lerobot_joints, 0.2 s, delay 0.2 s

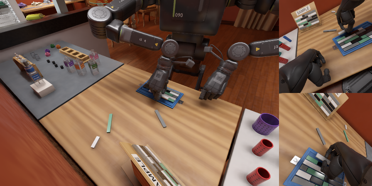R joints 81 17 -110 116 48 -88 119, 349 -18 32, -20 3 -98, 95 -22 -20, 3, tips 18 33 106, 19 58 109, 6 44 65, -10 41 58, -22 41 52. L joints 67 65 -111 142 17 -58 93, 263 158 27, -17 -21 -96, -98 17 14, 10, tips 17 -29 107, 18 -65 108, 7 -44 74, -10 -40 66, -21 -39 60. Torso joints 298. Base. Camera 809 127 490, -64 -37 -67, -45 89 -6
{"right_j1.pos": 81.2, "right_j2.pos": 17.4, "right_j3.pos": -109.6, "right_j4.pos": 116.0, "right_j5.pos": 47.6, "right_j6.pos": -87.5, "right_j7.pos": 119.5, "right_grip.pos": 3, "right_thumb_x.pos": 18.1, "right_thumb_y.pos": 33.3, "right_thumb_z.pos": 106.4, "right_index_x.pos": 18.9, "right_index_y.pos": 57.7, "right_index_z.pos": 108.6, "right_middle_x.pos": 6.2, "right_middle_y.pos": 44.4, "right_middle_z.pos": 64.6, "right_ring_x.pos": -9.6, "right_ring_y.pos": 41.5, "right_ring_z.pos": 57.9, "right_little_x.pos": -21.7, "right_little_y.pos": 41.1, "right_little_z.pos": 52.5, "left_j1.pos": 66.6, "left_j2.pos": 65.4, "left_j3.pos": -110.7, "left_j4.pos": 141.7, "left_j5.pos": 17.2, "left_j6.pos": -57.5, "left_j7.pos": 92.9, "left_grip.pos": 11, "left_thumb_x.pos": 17.3, "left_thumb_y.pos": -29.1, "left_thumb_z.pos": 106.6, "left_index_x.pos": 17.8, "left_index_y.pos": -64.9, "left_index_z.pos": 108.1, "left_middle_x.pos": 6.6, "left_middle_y.pos": -43.5, "left_middle_z.pos": 74.3, "left_ring_x.pos": -9.6, "left_ring_y.pos": -39.9, "left_ring_z.pos": 65.7, "left_little_x.pos": -21.2, "left_little_y.pos": -39.0, "left_little_z.pos": 59.7, "t1.pos": 298.3, "forward.pos": 0.0, "left.pos": 0.0, "turn_left.pos": 0.0}

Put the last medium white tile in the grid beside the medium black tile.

{"right_j1.pos": 79.9, "right_j2.pos": 13.6, "right_j3.pos": -109.3, "right_j4.pos": 111.9, "right_j5.pos": 47.3, "right_j6.pos": -86.2, "right_j7.pos": 118.0, "right_grip.pos": 0, "right_thumb_x.pos": 18.1, "right_thumb_y.pos": 36.3, "right_thumb_z.pos": 104.4, "right_index_x.pos": 19.6, "right_index_y.pos": 53.2, "right_index_z.pos": 106.0, "right_middle_x.pos": 6.3, "right_middle_y.pos": 44.5, "right_middle_z.pos": 64.6, "right_ring_x.pos": -9.7, "right_ring_y.pos": 40.9, "right_ring_z.pos": 58.4, "right_little_x.pos": -21.1, "right_little_y.pos": 40.2, "right_little_z.pos": 53.1, "left_j1.pos": 63.9, "left_j2.pos": 69.2, "left_j3.pos": -111.5, "left_j4.pos": 141.3, "left_j5.pos": 12.9, "left_j6.pos": -53.4, "left_j7.pos": 94.1, "left_grip.pos": 11, "left_thumb_x.pos": 17.3, "left_thumb_y.pos": -28.9, "left_thumb_z.pos": 106.6, "left_index_x.pos": 17.8, "left_index_y.pos": -65.0, "left_index_z.pos": 108.1, "left_middle_x.pos": 6.6, "left_middle_y.pos": -43.6, "left_middle_z.pos": 73.7, "left_ring_x.pos": -9.6, "left_ring_y.pos": -39.7, "left_ring_z.pos": 65.4, "left_little_x.pos": -21.4, "left_little_y.pos": -39.5, "left_little_z.pos": 59.5, "t1.pos": 297.8, "forward.pos": -0.1, "left.pos": -0.1, "turn_left.pos": 0.0}
